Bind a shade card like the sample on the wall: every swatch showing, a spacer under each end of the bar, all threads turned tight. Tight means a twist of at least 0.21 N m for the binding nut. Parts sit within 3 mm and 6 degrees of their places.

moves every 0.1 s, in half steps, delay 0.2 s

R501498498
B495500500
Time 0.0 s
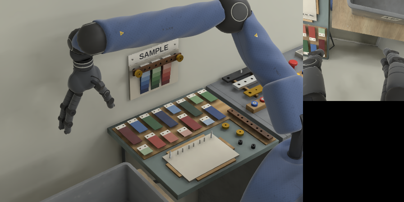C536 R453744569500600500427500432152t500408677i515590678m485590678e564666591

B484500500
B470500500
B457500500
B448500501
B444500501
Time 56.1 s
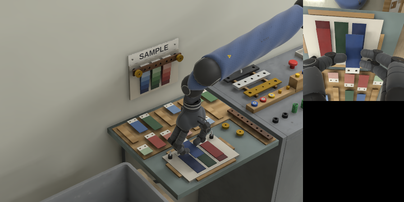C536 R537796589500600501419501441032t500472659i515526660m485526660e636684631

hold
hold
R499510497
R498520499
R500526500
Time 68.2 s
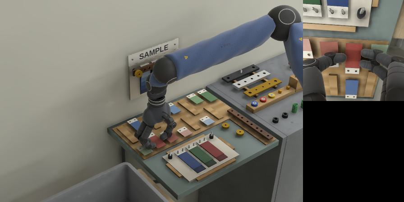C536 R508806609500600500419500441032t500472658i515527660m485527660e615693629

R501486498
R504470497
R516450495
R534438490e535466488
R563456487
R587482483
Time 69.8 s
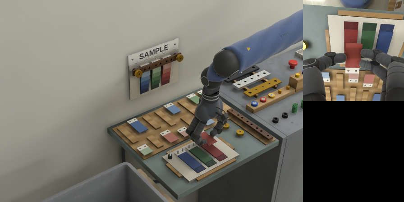C536 R555796602499600500419499441032t500472658i515526660m485526660e657686639

hold
R501508498
R501520498
R501526498e492512507
R499524497
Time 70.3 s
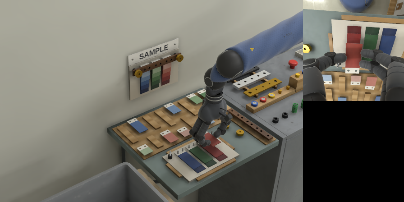C536 R557797602500600500419500441032t500472658i515526660m485526660e658686640

R500516496
R500512496
R501512498
R501510498i500498499m500498499
R499506497t500501500i500499500m500499500
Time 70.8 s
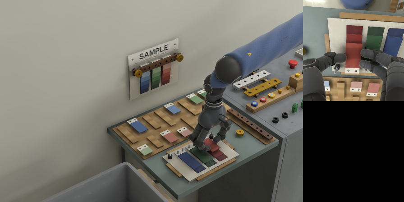C536 R557803602500600500419500441032t500472658i515526660m485526660e656689641

Rt500499500i500501500m500501500
Rt500497500i500502500m500502500
Ri500503500m500503500
Ri500503500m500503500
hold
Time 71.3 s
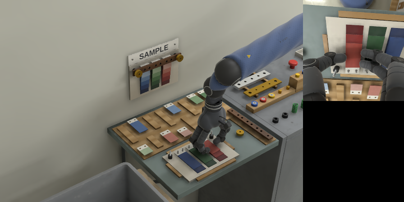C536 R557805602500600500419500441033t500471659i515527660m485527660e656690642

R501496498
R499484497
R496470498
R485454504e502480483
R465446512
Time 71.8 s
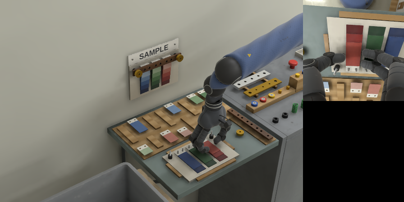C536 R557803602500600500419500441038t500469659i515529660m485529660e656689642

R439462523
R418488535e436498486
R409500539e425504485
R407500538e425508485
R410500538e425510485
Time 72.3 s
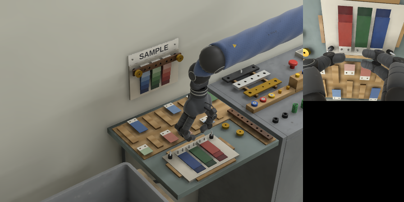C536 R542795608501600499419500441038t500469659i515530660m485529660e649685637

R410500538e424512482
R410500538e423514479
R409502539e422518477
R409504539e419520475
R411508538e419524475
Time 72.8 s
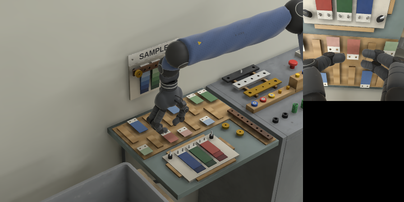C536 R517795619501600499419500441038t500469659i515530660m485529660e627687631

R418514535e422528477
R429518529
R450518520
R467512513
R484506505
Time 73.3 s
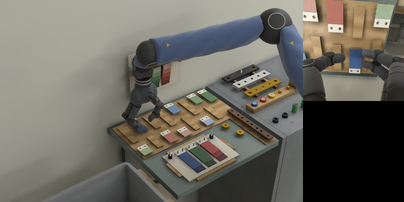C536 R494799630501600499419500441038t500469659i515530660m485530660e604694622

hold
hold
hold
R502512496
R502524496
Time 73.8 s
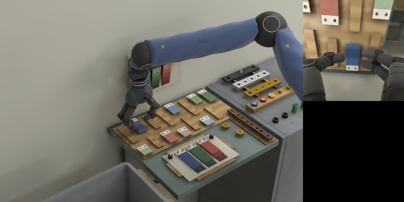C536 R492800631500600500419500441038t500469659i515530660m485530660e602695622

R501524498
R501518498
R500510496
R500502496
hold
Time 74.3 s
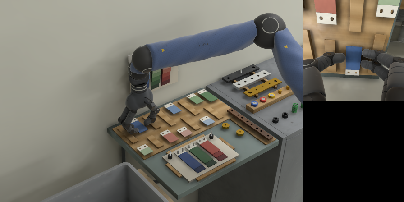C536 R492806631500600500419500441038t500469659i515530660m485530660e602698624

Rt500506500i500495500m500495500
hold
Ri500495500m500495500
Rt500501499i500499499m500499499
Rt500502498i500498499m500498499
hold
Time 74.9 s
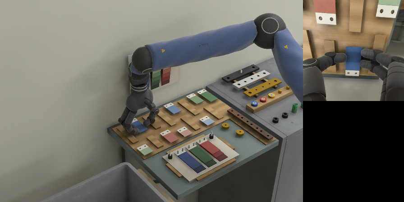C536 R492806630500600500419500441032t500472659i515527661m485527661e602698625

R501500498t500503499m500498499
hold
hold
R499484497
R503468495
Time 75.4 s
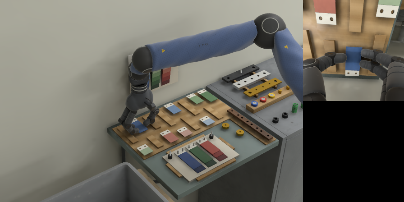C536 R492806630500600500419500441032t500472658i515526660m485526660e602698625

R513448482e511470483
R530440468
R549454446
R565484432
R572500427e554488522
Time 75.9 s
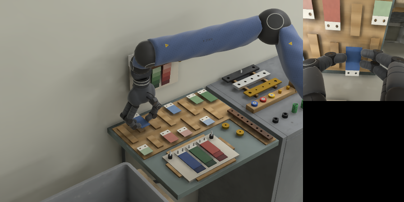C536 R495796627500600500419500441032t500472659i515526660m485526660e607692622

R572502422e551488519
R572500420e548492520
R573500420e544494520
R574502423e542496519
R573502422e538498517
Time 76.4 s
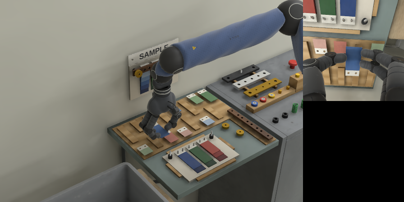C536 R514795608499600501419500441032t500472659i515526660m485526660e622687628

R568502427e531500513
R560500434e526500511
R545500451
R530500468
R513500482
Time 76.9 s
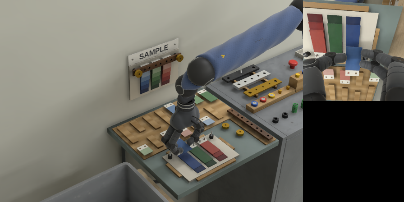C536 R534796588499600501419500441032t500472659i515526660m485526660e633684631

hold
hold
hold
R501508498
R501520498500498500500
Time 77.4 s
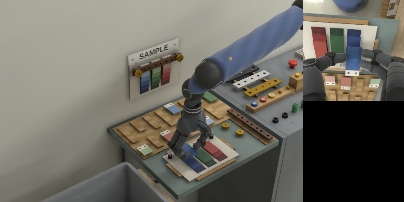C536 R538796584500600500419500441032t500472659i515526660m485526660e635685632

R501526498
R499524497
R499518497
R499514497
R501510498e497504501
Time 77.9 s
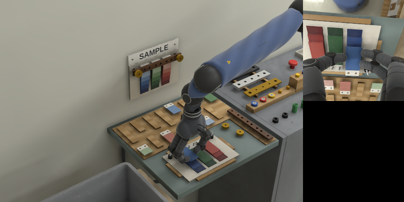C536 R538801585500600500420500440032t500472659i515526660m485526660e633688634

R501510498m500498500
Rt500501500i500499500m500499500
R499502497t500499500i500501500m500501500
Rt500497500i500502500m500502500
Ri500503500m500503500
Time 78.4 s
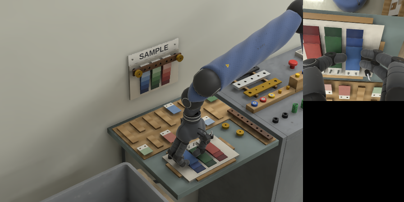C536 R538805585500600500420500440032t500473659i515527660m485526660e632689634

hold
Rt500499500
R501496498
R501482498
R502466501
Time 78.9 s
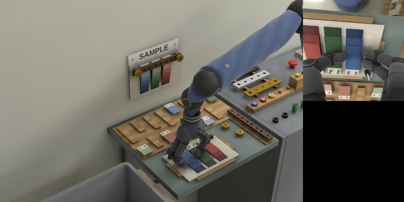C536 R538805585500600500420500440037t500470659i515529660m485529660e632689634

R505452521
R513448545
R521466573e551490510
R525488593e553502520
R526498600e551512523
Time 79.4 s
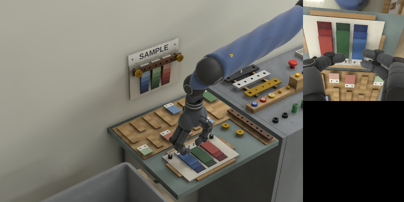C536 R540795592500600500420499440038t500469659i515530660m485529660e638686634

R528500601e548516524
R528498601e546514521
R528498601e540512518
R529500599e537512516
R528500601e534514517
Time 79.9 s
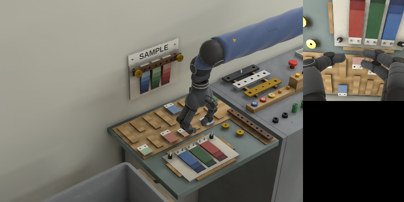C536 R547795621500600499420499440038t500469659i515530660m485529660e653688640

R528500601e529514514
R528500601e525514513
R528498601e521514513
R528498601503502499500e517512511
R528500601e511512510
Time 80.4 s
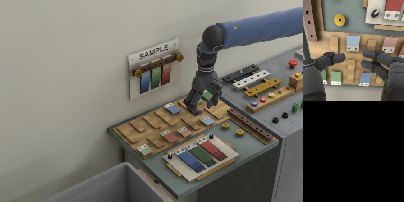C536 R555795649500600499420499440038t500469659i515530660m485529660e663691644

R527502598e508514511
R523510592e504518513
R522518581e499520515
R515518559
R509512536
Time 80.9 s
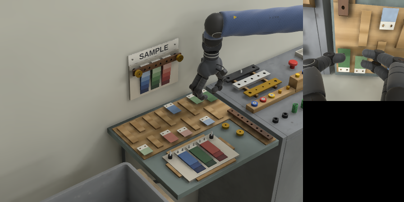C536 R562797677500600499419499441038t500469659i515530660m485529660e667695647

R504506515
hold
R499496497
hold
R499498497
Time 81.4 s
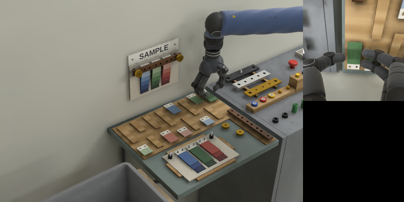C536 R564800684500600499419500441038t500469659i515530660m485529660e667697649

R497510496
R495520497
R495522497
R498516495
R500508496
hold
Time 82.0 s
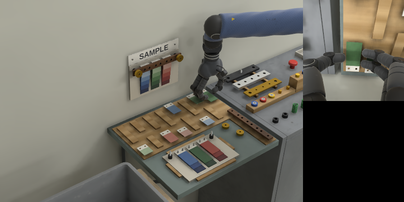C536 R563804684500600500419500441038t500469659i515530660m485529660e666699650

R501498498
Rt500505500i500495500m500496500
Rt500506500m500495500
Ri500495500m500495500
Rt500500499i500499499m500499499
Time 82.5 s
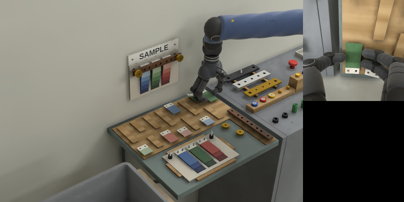C536 R563806684500600500419500441036t500470659i515529660m485529660e666700650

Rt500502498i500498498m500498498
Rm500499499
Rt500503499i500498500m500498500
hold
Ri500497500
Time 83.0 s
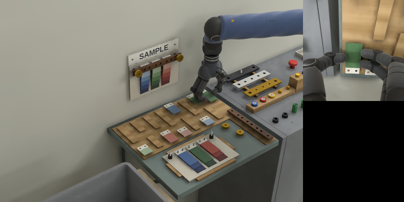C536 R563806684500600500419500441032t500472658i515526660m485526659e666700650

hold
hold
R500484496
R499466493
R496446476e498474481
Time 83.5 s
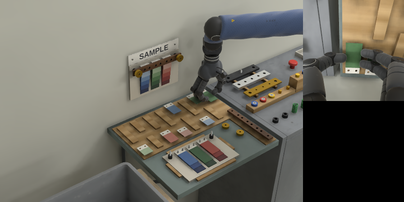C536 R563805684500600500419500441032t500472658i515526660m485526660e667700650

R491438451
R486456421
R480484401
R480500394e494494495
R480500392e492492494
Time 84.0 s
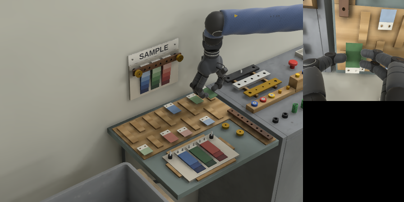C536 R561794671500600500419500441032t500472658i515526661m485526660e667693646

R480498389e488494496
R479500391e484496496
R479502391e478496496
R479500391e476496495
R479500391e472496493
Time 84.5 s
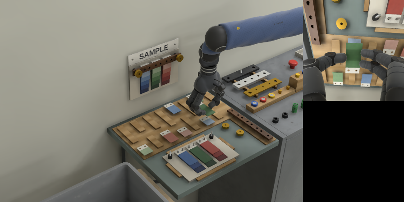C536 R555795642500600501419501441032t500472658i515526661m485526660e665690643

R479500389
R479500391
R480500392e461494489
R480500396e460492487
R482498406e462496487
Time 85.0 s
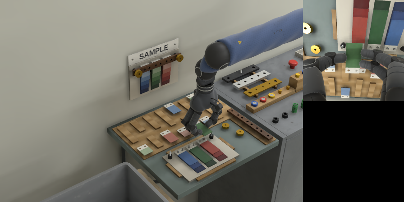C536 R550796613500600501419501441032t500472658i515526661m485526660e656687640

R486500430
R490500453
R495500475
hold
hold
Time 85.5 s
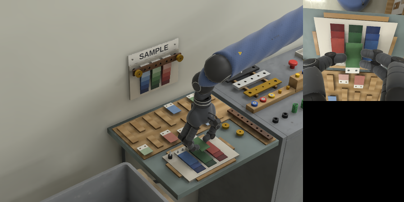C536 R547796594500600500419500441032t500472658i515526661m485526660e646685636

hold
R501508498
R501518498
R501524498
R501524498
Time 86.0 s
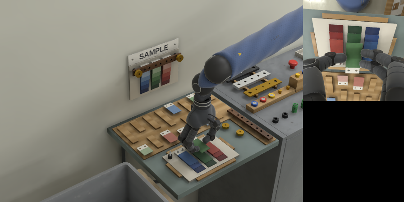C536 R547798594500600500419500441032t500472658i515526661m485526660e646686636

R499522497
R499518497m500498499e496508504
R499510497t500501500i500499500m500499500e499502502
Rt500499500i500501500m500501500e500504504
Rt500498500i500503500m500503500
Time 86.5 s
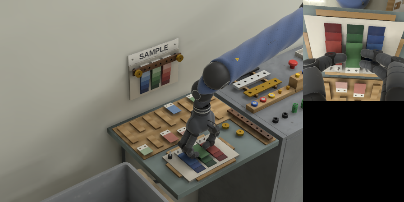C536 R547804594500600500419500441032t500472658i515526661m485526660e644689638

Rt500497500
Ri500503500
hold
R499496497
R499482497
R497468501
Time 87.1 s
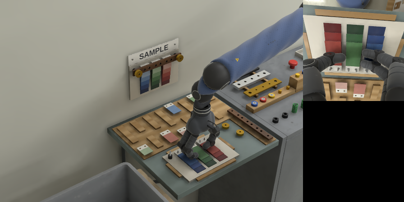C536 R547804594500600500419500441037t500470658i515530661m485529660e644689639

R479456514i500500499
R459454533
R437474549e466492483
R424498558e449504486
R424514558e445516495
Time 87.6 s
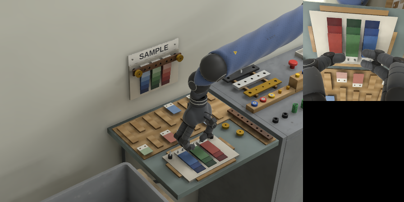C536 R542796598500600499419500441038t500469658i515530660m485529660e643686636

R433522554e447522498
R451520540e460518500
R470514523
R487506509
hold
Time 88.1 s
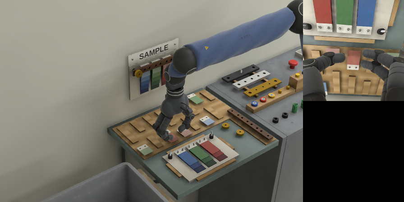C536 R524799613501600499419500441038t500469658i515530660m485529660e630689633

hold
hold
R499512497
R501524498
R501524498
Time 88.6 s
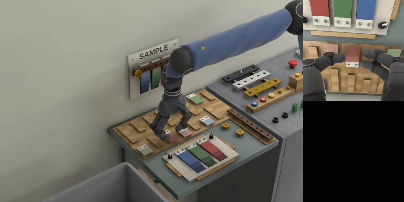C536 R522800615500600499419500441038t500469658i515530660m485529660e629690634

R501516498
R502508496
R500502496
R500500496
Rt500504500i500496500m500495500
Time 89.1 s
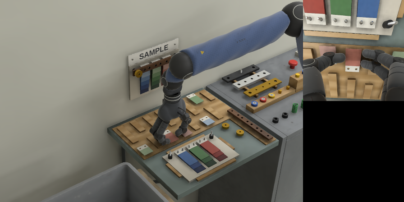C536 R522806615500600500419500441038t500469658i515530660m485529660e628693636

Rt500505500i500495500
Rm500495500
Rt500499500i500501500m500499499
Rt500501499i500499500m500498499
Rt500502498i500499499
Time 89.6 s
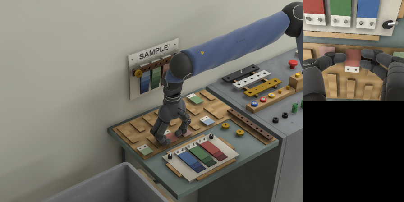C536 R522806615500600500419500441032t500472659i515526660m485526661e628693636

Ri500497499m500497499
Rt500503499
hold
hold
R501486498
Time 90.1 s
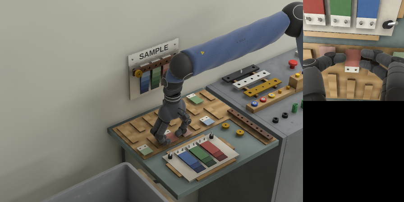C536 R522806615500600500419500441032t500472658i515526660m485525660e628693636

R502470496
R513452493e518476487
R527442487
R554456478
R578482470
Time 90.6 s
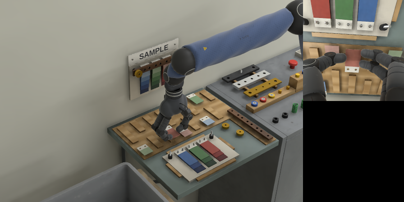C536 R524799614500600500419500441032t500472658i515526660m485525660e630690634

R590498467e571496520
R591502465e572496518
R581502467
R571502471
R553502479
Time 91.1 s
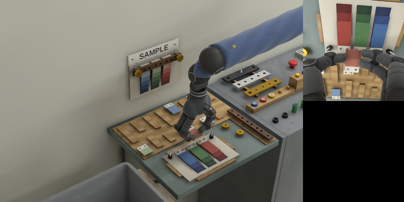C536 R546795606499600500419500441032t500472658i515526660m485525660e648686637

R534500486
R515500492
R504500496
hold
hold
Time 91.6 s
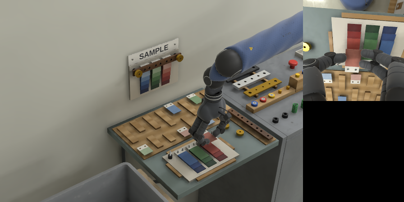C536 R556796603500600500419500441032t500472658i515526660m485525660e658687640

R500508496500498500500
R500518496500496500500e496508504
R500524496
R500524496500498500500
R499522497
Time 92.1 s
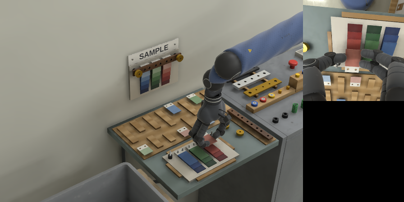C536 R557799603500600500420500439032t500472658i515526660m485525660e657687640

R501518498i500498500m500498500
R502508496t500501500i500499500m500499500
R500502496t500499500i500501500m500501500
Rt500497500i500502500m500502500
Ri500503500m500503500
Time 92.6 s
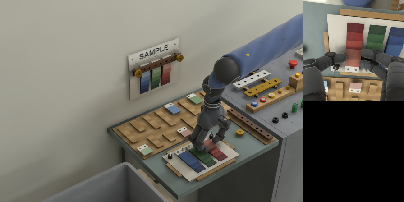C536 R557804602500600499421500439032t500472659i515526660m485525660e656690642

hold
Rm500503500
R501494498
R501482498502500501500
R497468501
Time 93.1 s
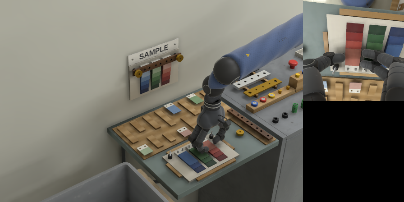C536 R556804602500600499421500439038t500469658i515529660m485529660e655690642

R489454517504500502500e511480487
R478452540e507480486
R463468564502500501500e496494494
R456490583502502501500e483508503
R453502590504502502500e477512506
